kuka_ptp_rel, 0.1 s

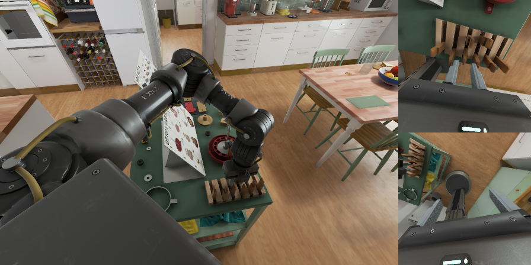R joints 135 38 -84 140 -81 48 -162, 321 -217 494, 0 0 -100, 0 -100 0, 110. L joints 89 18 -112 109 -69 -9 49, 446 135 136, 0 1 -100, 75 -66 0, 28. Torso joints 921. Base. Head 38 46. Camera 113 49 737, 54 43 -72, 62 -78 0

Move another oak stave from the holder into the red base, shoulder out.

R: PTP_REL {A1 0.03, A2 0.12, A3 0.03, A4 0.10, A5 0.01, A6 0.04, A7 0.01}
L: PTP_REL {A1 -0.81, A2 -0.20, A3 -0.30, A4 -0.86, A5 0.42, A6 -0.60, A7 -0.64}
